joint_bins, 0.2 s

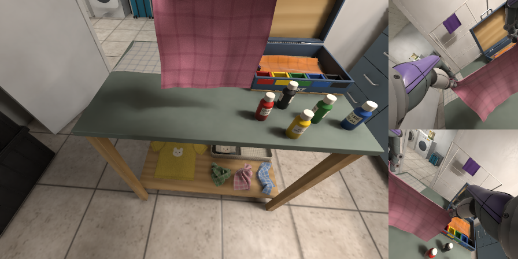R joints 138 34 -63 101 64 -98 56, 574 -95 352, 21 1 -98, 98 6 21, 0, tips 16 49 124, 21 61 126, 4 59 125, -13 56 120. L joints 142 37 -69 102 68 -94 57, 575 105 352, 21 -1 -98, -98 5 -21, 0, tips 14 -50 124, 21 -60 126, 4 -58 125, -13 -56 120. Torso joints 321. Base. Head 5 52. Camera 189 7 394, 61 5 -79, 9 -100 0

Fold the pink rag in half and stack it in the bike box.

128 128 128 128 128 128 128 0 128 128 128 128 128 128 128 128 128 128 128 128 128 128 128 128 128 128 128 0 128 128 128 128 128 128 128 128 128 128 128 128 128 128 128 128 128 128
